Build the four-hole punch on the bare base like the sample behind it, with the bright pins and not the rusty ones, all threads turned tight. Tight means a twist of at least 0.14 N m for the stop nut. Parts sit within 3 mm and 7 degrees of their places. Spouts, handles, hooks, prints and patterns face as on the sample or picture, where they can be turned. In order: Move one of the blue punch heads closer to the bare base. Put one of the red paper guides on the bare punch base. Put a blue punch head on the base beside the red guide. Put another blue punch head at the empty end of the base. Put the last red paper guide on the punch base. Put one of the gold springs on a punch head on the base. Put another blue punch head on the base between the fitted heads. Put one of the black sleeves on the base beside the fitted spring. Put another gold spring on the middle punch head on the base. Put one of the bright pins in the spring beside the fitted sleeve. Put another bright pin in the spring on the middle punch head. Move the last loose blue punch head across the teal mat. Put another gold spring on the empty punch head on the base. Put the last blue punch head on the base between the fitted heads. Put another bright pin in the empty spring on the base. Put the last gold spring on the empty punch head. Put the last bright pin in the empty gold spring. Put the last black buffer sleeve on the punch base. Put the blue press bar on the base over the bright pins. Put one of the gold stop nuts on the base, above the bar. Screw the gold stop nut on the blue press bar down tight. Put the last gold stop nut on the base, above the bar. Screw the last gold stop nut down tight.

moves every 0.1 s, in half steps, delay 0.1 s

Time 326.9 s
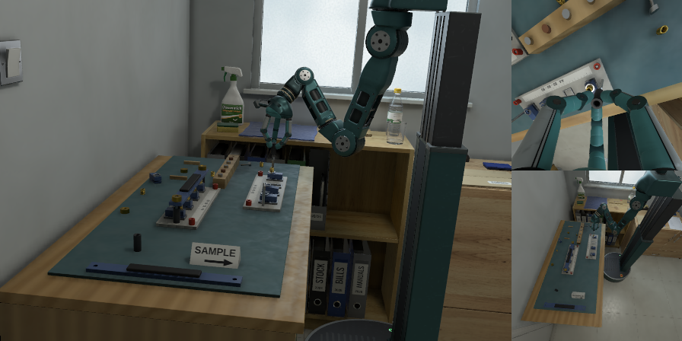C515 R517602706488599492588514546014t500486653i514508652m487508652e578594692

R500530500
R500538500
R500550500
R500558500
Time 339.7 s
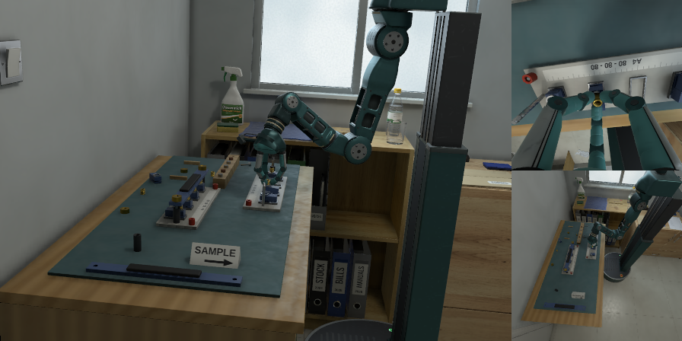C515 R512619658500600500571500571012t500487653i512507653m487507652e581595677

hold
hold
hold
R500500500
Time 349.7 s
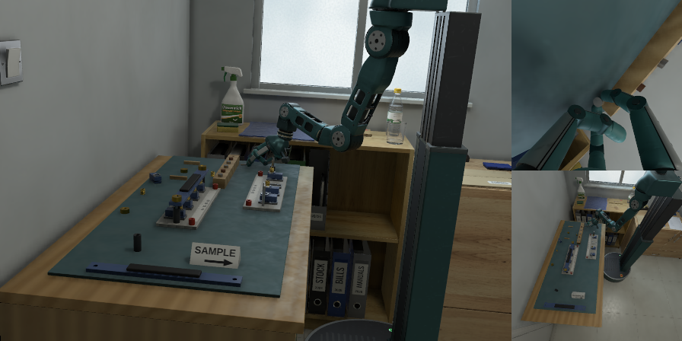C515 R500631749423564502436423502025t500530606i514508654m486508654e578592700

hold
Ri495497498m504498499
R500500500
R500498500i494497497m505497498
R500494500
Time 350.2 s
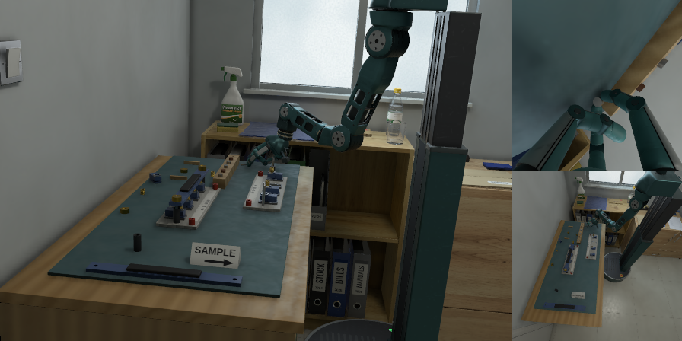C515 R500631749423564502436423502025t500530606i514508654m486508654e578592700

R500490500
R500488500
R500490500
hold
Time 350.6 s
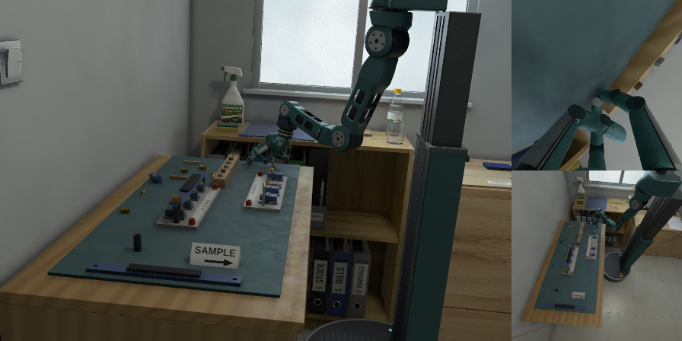C515 R500629749423564502436423502024t500530606i513508653m486508654e577592700

hold
hold
hold
R500494500
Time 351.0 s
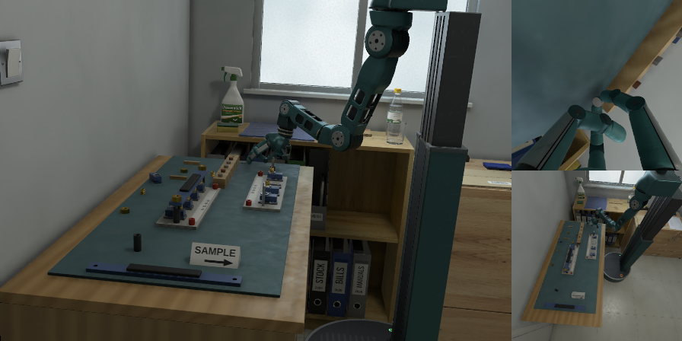C515 R500629749423564502436423502024t500530606i513508653m486508654e577592700

R500486500
R498470499503498499500
R496456501508496496500
R489448501519492487500
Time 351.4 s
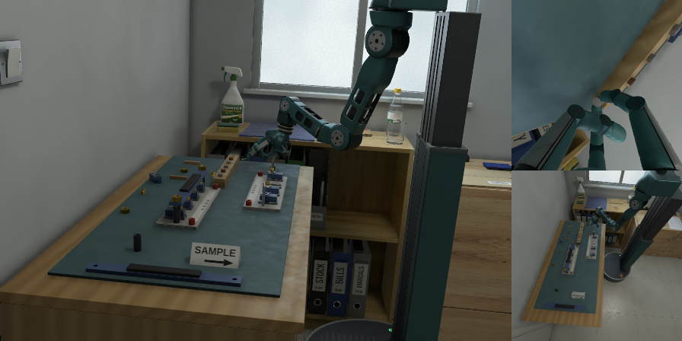C515 R500624749424565502435424500024t500530606i513508653m486508654e577592701

R481450500530484478500
R473458498542476465500
R467468498549470457500
R463476499550464453500
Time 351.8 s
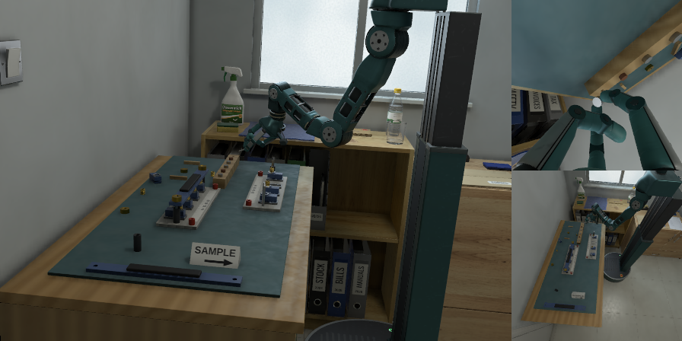C515 R496614749440579512422446468024t500530606i513508653m486508654e565587702

R463480499550460449500
R465482499546460447500
R465484499544460447500
R465488499539458443500
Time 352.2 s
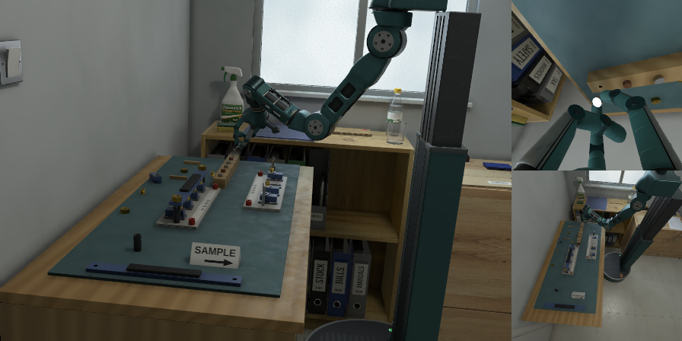C515 R488611749468591527426494433024t500530606i513508653m486508654e551581698

R465492499536458440500
R465494499529458440500
R465498499525458441500
R471504499521464448500
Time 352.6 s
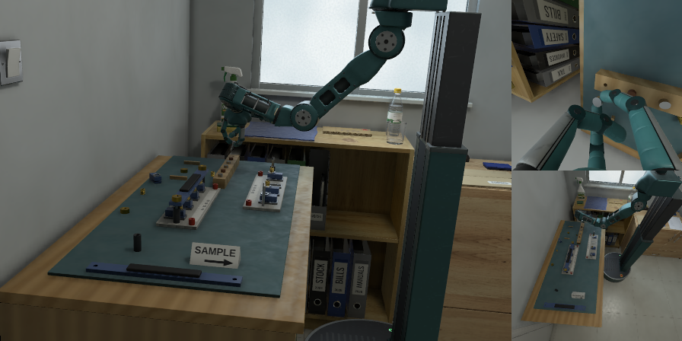C515 R481610749498591542458538418024t500530606i513508653m486508654e539572694

R477508499513472458500
R487508500508484473500
R494506500504492489500
R498506499501498496500
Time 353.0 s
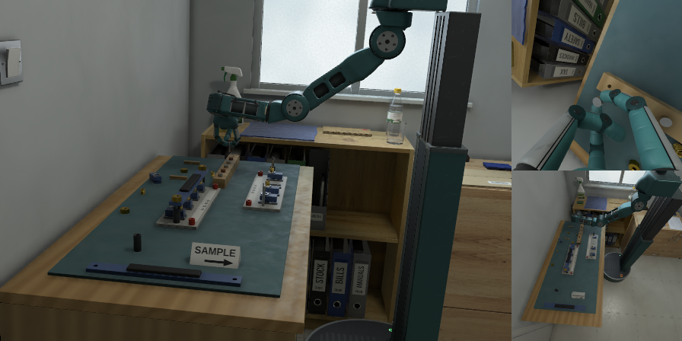C515 R478611750512586550480551416024t500530606i513508653m486508654e533566692

R500502500500500500500
hold
hold
R510504503
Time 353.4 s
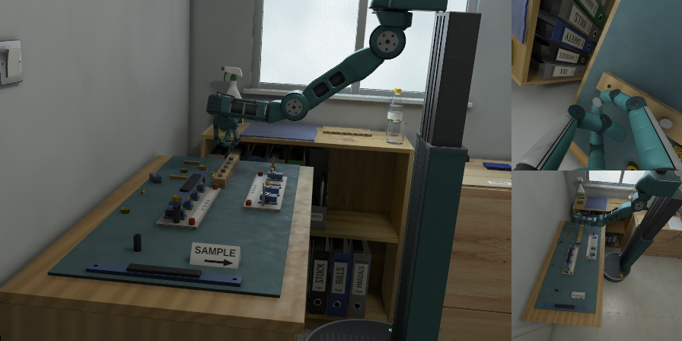C515 R478611750512586550480551416024t500530606i513508653m486508654e533566692

R517508505
R522510505
R520512504
R511510504
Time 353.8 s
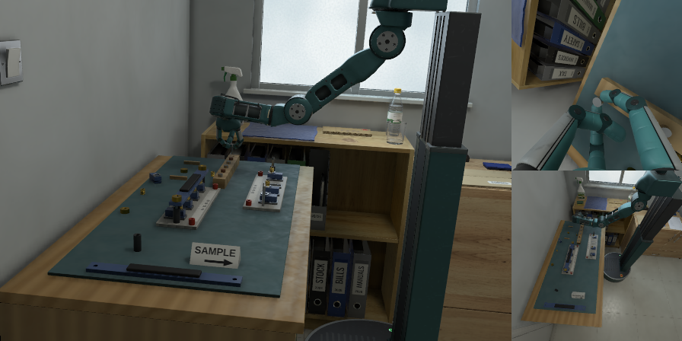C515 R482613751511586549480551416024t500530606i513508653m486508654e536570693

R504508501
R500506500
R500508500
R500508500
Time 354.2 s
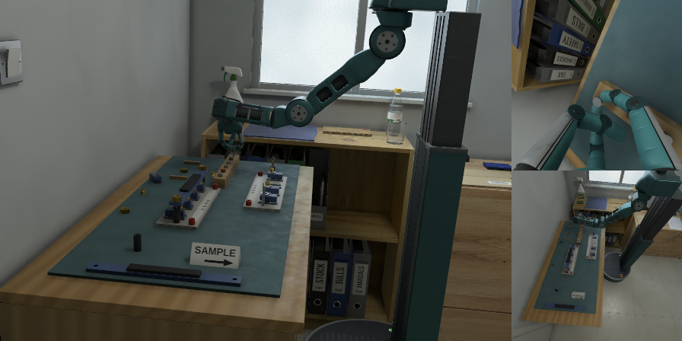C515 R483615751512586550480551416024t500530606i513508653m486508654e537571693

R500506500
R500504500
hold
hold
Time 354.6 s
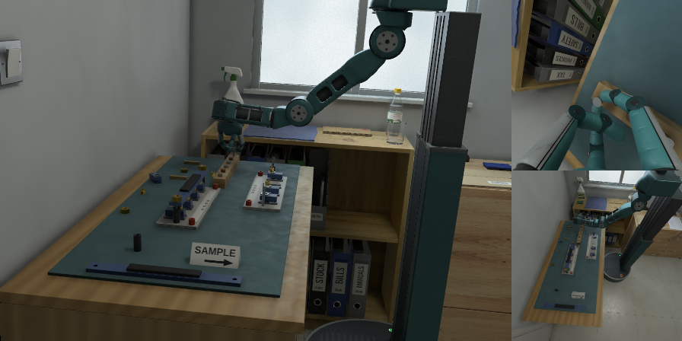C515 R483616751512586550480551416024t500530606i513508653m486508654e537570693

hold
R500502500
R500504500
R500508500
R501510498
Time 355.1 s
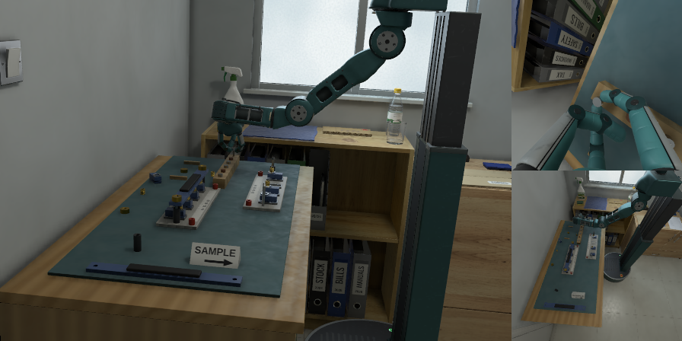C515 R483617751512586550480551416024t500530606i513508653m486508654e537570693

R501512498
R500512500
R500510500
R500508500
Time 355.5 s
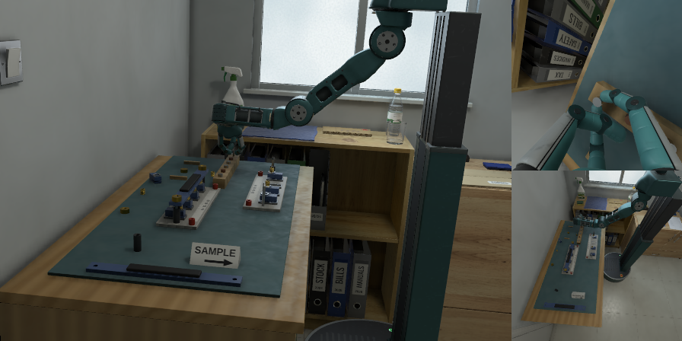C515 R483619751512586550480551416024t500530606i513508653m486508654e536570693

hold
R500502500
hold
hold
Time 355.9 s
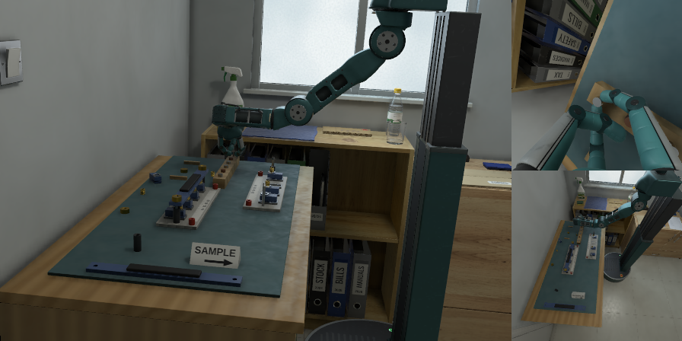C515 R483620751512586550480551416024t500530606i513508653m486508654e536570693

Ri503502500m497502500
hold
hold
Ri503502500m497502500
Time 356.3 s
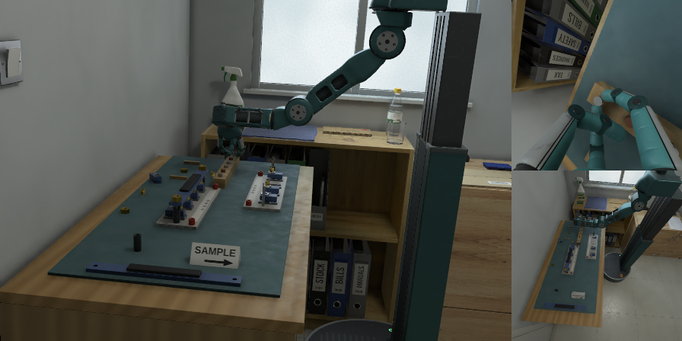C515 R483620751512586550480551416028t500530606i516509653m485509654e536570693

Ri503502500m497502500
Ri504502500m497502500
Ri504502500m495503501
Ri504502500m494503502
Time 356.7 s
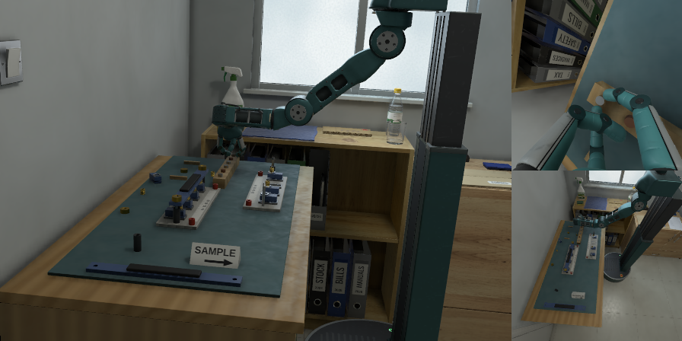C515 R483620751512586550480551416031t500530606i518511653m482510653e536570693

Ri505503501
R500502500i505503502m496502502
Ri502501501m498501501
Ri499500501m499501501
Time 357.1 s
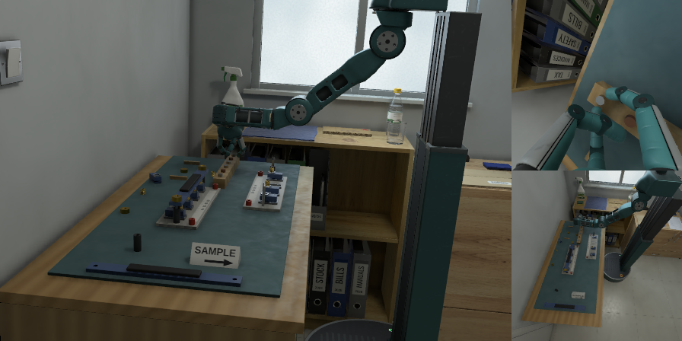C515 R483620751511586550480551416035t500530606i521512653m481511654e536570693

R500502500i497499501m500500501
R499492497m501499501
R498478493i497498500
R497458489i500500499m501500499
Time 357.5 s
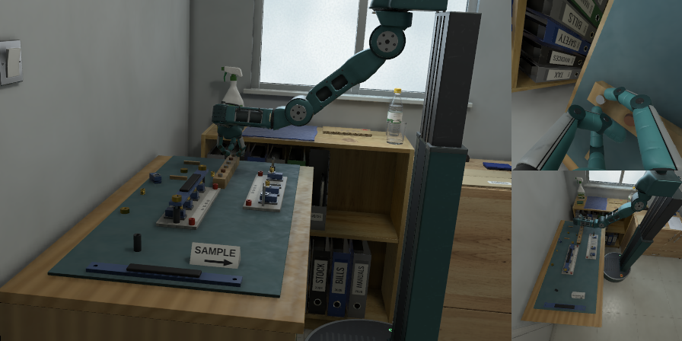C515 R483618750512586549480551416032t500530606i519511654m481511655e536570692

R497448484i502501499m498501499
R497452484
R499466489
R499482496m499501499
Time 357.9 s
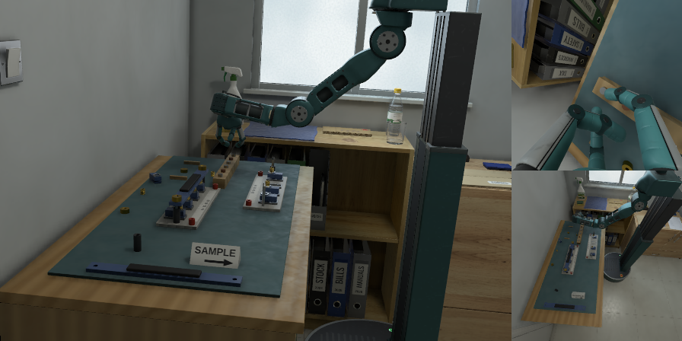C515 R482608747511586549480551416034t500530606i520512653m480512654e537571691

hold
Rm500500499
hold
R500498500t500487522i495497499m505497499
R500494500t500459543i497498500m503498500
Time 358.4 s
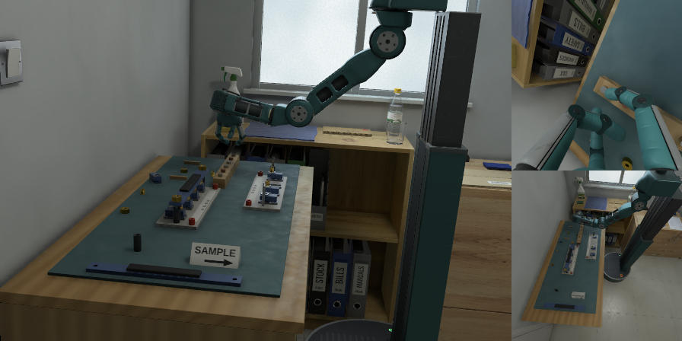C515 R482608747512586550480551416034t500530607i520512653m480512653e536570691

R499490502498500499500t500455540
R501486503494498500500t500468522
R501484504487496500500t500484508
R504492508479492502500t500494503
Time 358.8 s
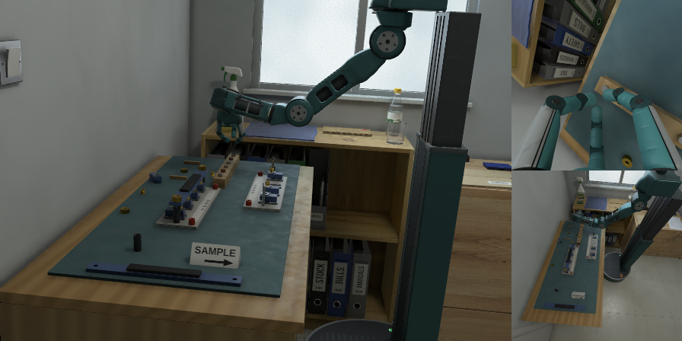C515 R482605747511588547481548415020t500485651i517510653m483510653e536570692

R503502511472490502500t500497501
R503512511468488502500t500499500
R502518513465486504500
R504522514465486506500t500499500
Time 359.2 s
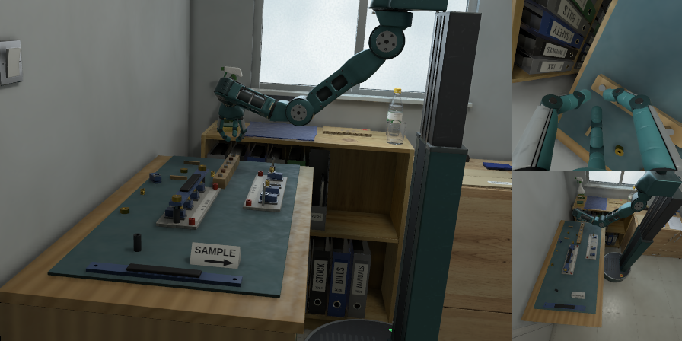C515 R482607749507596528487529405023t500481653i517510653m483510653e538570698

R505524512465486506500
R503524509470488507500
R501522509477492505500
R501516504486494504500
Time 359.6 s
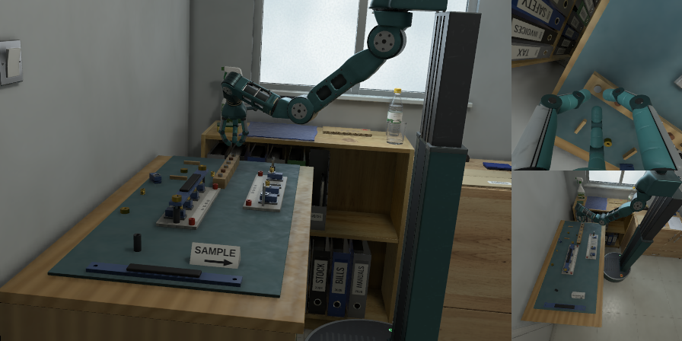C515 R483612751501600505496505400024t500480653i517510653m483510653e541570704

R499510502493496502500
hold
hold
hold
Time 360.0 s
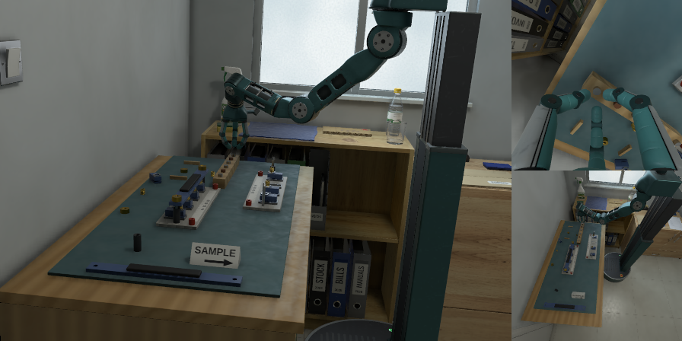C515 R483614751500600500498500400024t500480653i517510653m483510653e541570705

R500510500
R501522498
R501532498
R501536498
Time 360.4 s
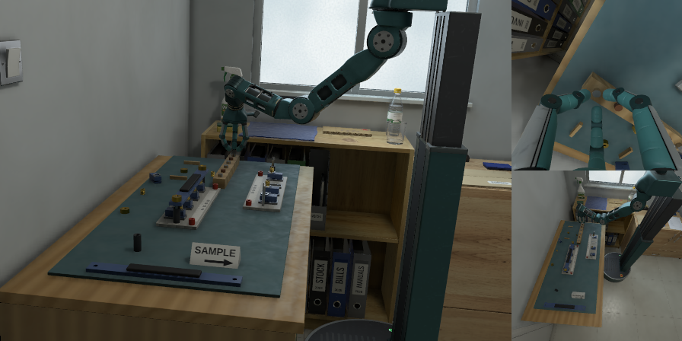C515 R483618751500600500498500400024t500480653i517510653m483510653e542571705

R500528500
R500514500
R500504500
hold
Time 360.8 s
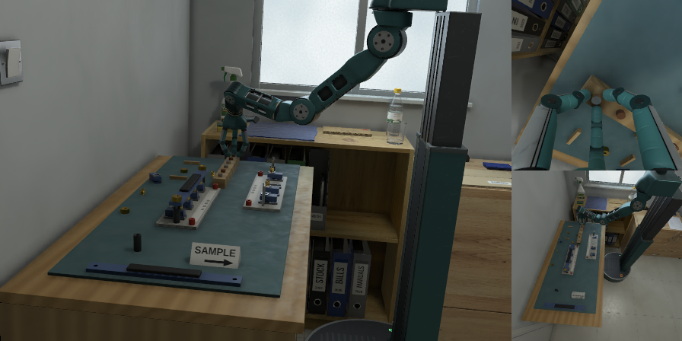C515 R483621751500600500498500400023t500480653i517510653m483510653e542571705

R500504500498500499500
Ri500500499
hold
hold
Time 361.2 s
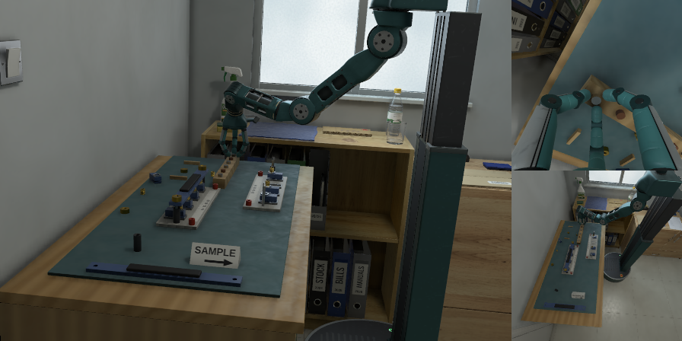C515 R483621751500600500498500400023t500480653i517510653m483510653e542571705

R500502500
Ri500500501
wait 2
Rt500505500i496498500m505497500
Ri495497500
Rt500502499i497498499m503499499
Rt500506497i492495496m508496496
Rt500510495i488493493m512493493
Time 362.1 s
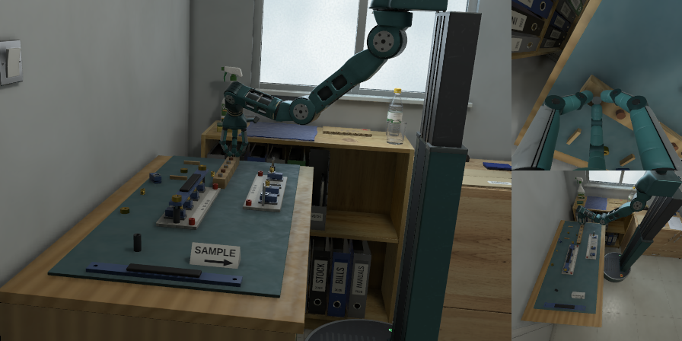C515 R483621751500600500498500400015t500484652i513508652m487508653e542571705

Rt500511496i487492493m513492493
R500498500
R500494500
R500486500
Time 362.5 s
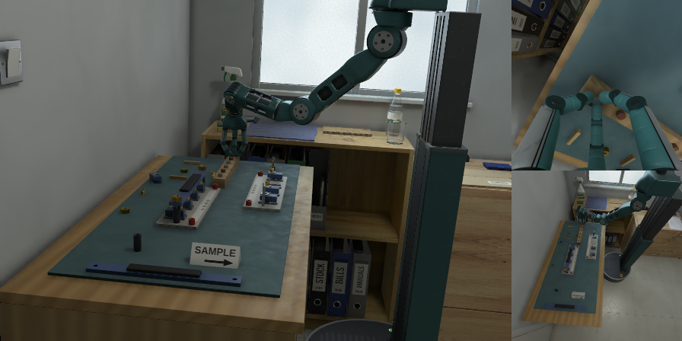C515 R483622751500600500498500400011t500486652i512507651m488507651e542571705

R500474500
R500464500t500508496i489494494m511494494
R500456500i490494495
R501452496m510495495
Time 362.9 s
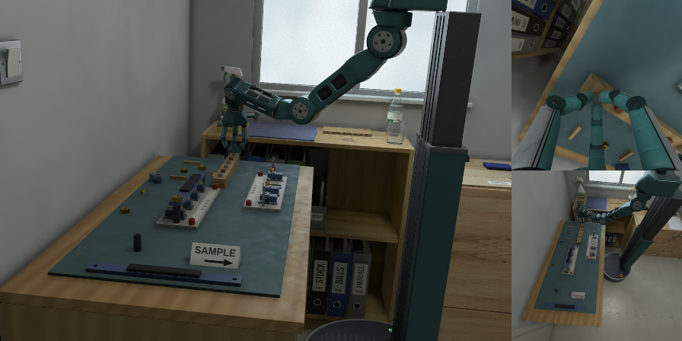C515 R483616751500600500498500400011t500486652i512507651m488507651e541570705

R505452491500496500500t500507496
R514456475500490500500i490495495
R526460456500482500500t500507497i491495495m509495495
R539464437501474498500t500508497i490494495m510494495
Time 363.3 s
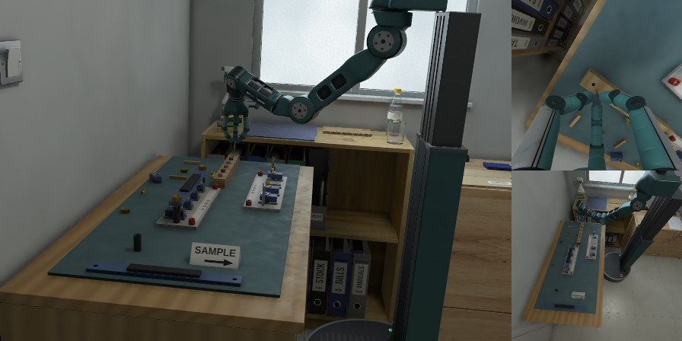C515 R485606747499600500503500400011t500486652i512507652m488507652e543573703

R547470423501468498500t500509496i488494494m512494494
R551476418500466500500i489494494m511494494
R553482418498464499500t500508496i490495494m510495494
R552486420499464497500t500506497i492496496m508496496
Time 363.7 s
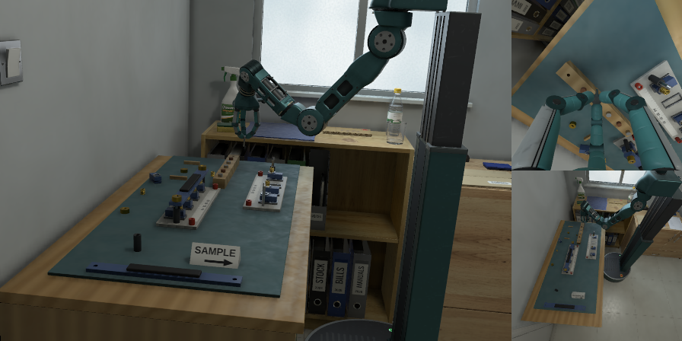C515 R495599731499600501526501403011t500486652i512507652m488507652e551582695

R552492422499464497500i493496496m507496496
R549498425498464499500
R548502427498464499500t500506497
R547506431499466497500
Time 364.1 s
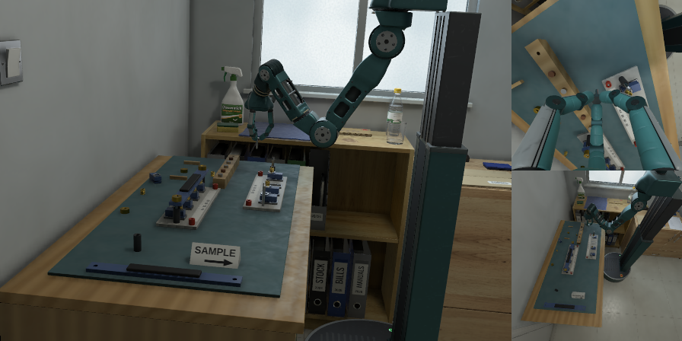C515 R506598714499600500551501414011t500486652i512507652m488507652e561589687

R546510433499466497500i492496496m508496496
R539514443498470499500i491496496m508496496
R531520455500476500500t500507497m509495496
R520520471500484500500i491495495
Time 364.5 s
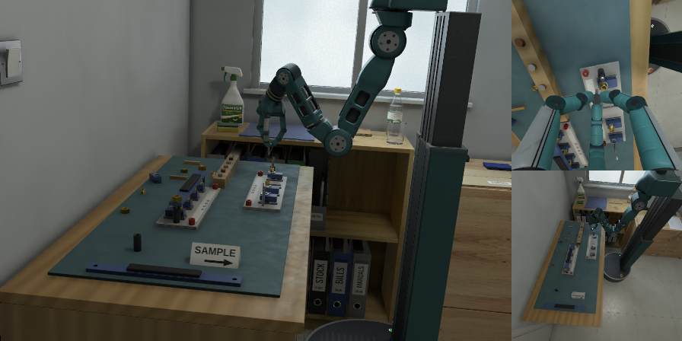C515 R514600702500600500568500427011t500486652i512507652m488507652e569592683

R511516487498492499500m509496496
R503510497t500506497i492496496m508496496
Ri493497496m507497496
Rt500505498i494497497m506497497
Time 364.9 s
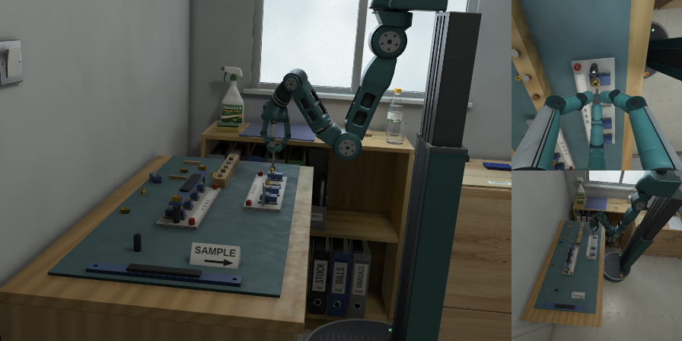C515 R517603698500600500573500432011t500486652i512507652m488507652e575594681

Ri494497497m506497497
Ri493497496m507497496
hold
Ri493497497m506497497
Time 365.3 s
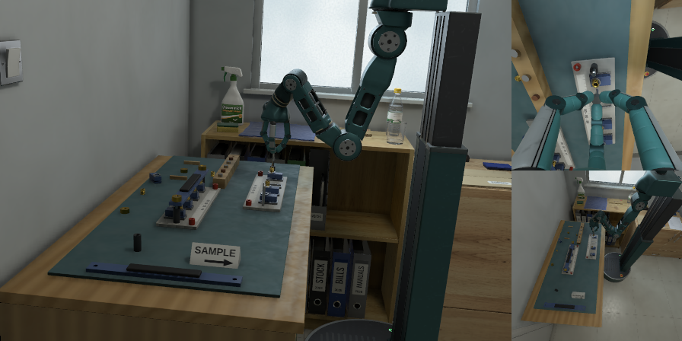C515 R517603698500600500573500432011t500486652i512507652m488507652e575594681

Rt500506497i493497497m507497497
Rt500507497i492496496m508496496
R498500499501500503500i491496496
R498500499503500505500i492496496m508496496
